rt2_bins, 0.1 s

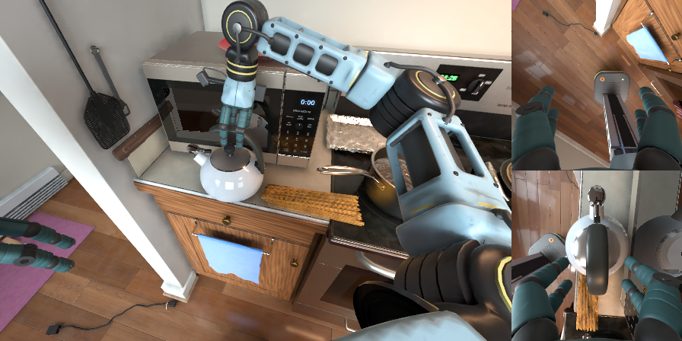R 528 -216 191, 9 11 -99, 78 -63 0, 75, tips 18 -46 131, 19 46 131, -19 45 131, -19 -45 131. L 368 190 198, 0 0 -100, 0 -100 0, 112, tips 19 66 131, 19 -66 131, -19 -66 131, -19 66 131. Camera 125 -41 480, 62 -36 -70, -50 -87 0

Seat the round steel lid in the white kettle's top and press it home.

0 118 128 140 128 120 128 83 128 128 128 128 128 128 128 128 128 128 128 128 128 128 128 128 128 128 0 128 128 128 128 128 128 128 128 128 128 128 128
